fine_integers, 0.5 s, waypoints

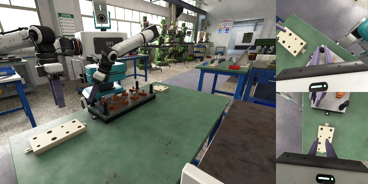R 380 -360 954, 0 0 -100, 99 17 0, 30. L 299 -211 903, -27 -39 -88, -82 57 0, 19. Base. Camera 966 -387 1184, -75 55 -36, 60 80 -2
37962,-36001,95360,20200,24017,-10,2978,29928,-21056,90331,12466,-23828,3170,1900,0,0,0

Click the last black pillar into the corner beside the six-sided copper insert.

37938,-36000,95403,20195,24013,-5,2978,29931,-21067,90531,12460,-23838,3177,4800,-3,4,0
